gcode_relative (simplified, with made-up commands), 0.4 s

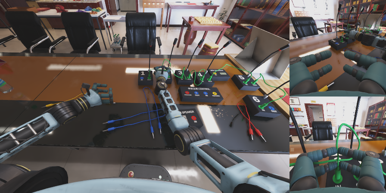R 759 -79 105, 100 -9 -1, -9 -100 1, 0, tips 19 -8 109, 19 7 109, -19 9 109, -19 -8 109. L 478 213 148, 82 -55 -17, -56 -83 -1, 24, tips 19 20 109, 19 -20 109, -19 -21 109, -19 20 109. Base. Head 4 50. Camera 128 7 520, 64 4 -77, 7 -100 0

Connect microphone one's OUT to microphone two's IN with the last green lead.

T1 G91 G1 X0.2 Y-0.2 Z-3.7
T2 G91 G1 X0.0 Y-0.1 Z-4.2 A0.0 B0.0 C0.0 S24.4
